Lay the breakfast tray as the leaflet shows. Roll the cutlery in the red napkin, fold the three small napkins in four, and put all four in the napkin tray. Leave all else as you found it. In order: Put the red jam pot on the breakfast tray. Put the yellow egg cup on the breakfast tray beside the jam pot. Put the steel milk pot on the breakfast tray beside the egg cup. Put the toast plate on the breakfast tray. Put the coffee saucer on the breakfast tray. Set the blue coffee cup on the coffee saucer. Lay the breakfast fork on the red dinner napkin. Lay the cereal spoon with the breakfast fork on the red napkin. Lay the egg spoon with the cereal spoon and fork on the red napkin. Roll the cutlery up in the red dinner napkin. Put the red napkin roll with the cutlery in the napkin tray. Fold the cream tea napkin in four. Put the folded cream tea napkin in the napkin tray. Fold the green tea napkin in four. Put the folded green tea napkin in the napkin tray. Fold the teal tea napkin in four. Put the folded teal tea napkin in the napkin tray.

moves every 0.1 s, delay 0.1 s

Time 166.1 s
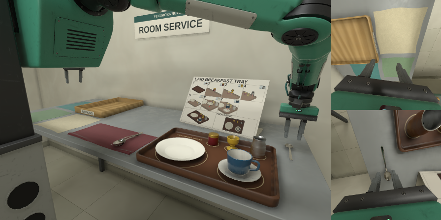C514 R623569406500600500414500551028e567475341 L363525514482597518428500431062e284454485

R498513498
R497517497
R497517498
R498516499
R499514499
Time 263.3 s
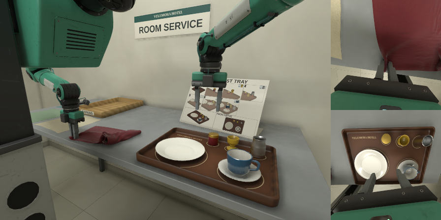C514 R537538398500600500593500464061e559452312 L395583439500600500586500448011e325509497

hold
L499501500500500500496
hold
L500501499501500500495
hold
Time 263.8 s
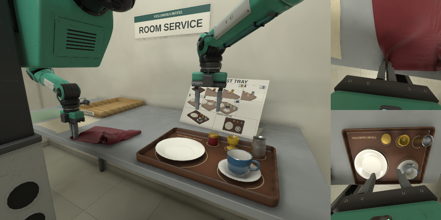C514 R537538398500600500593500464061e559452312 L395583439500600500586500448002e325509497

L500501499500500500500
hold
hold
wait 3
L496497504
L493493509e492487506
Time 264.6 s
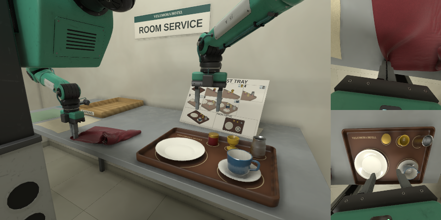C514 R537538398500600500593500464061e559452312 L394583440499600500586501448002e325508497

L490493512
L490495513
L489498515
L489499515
L489500515
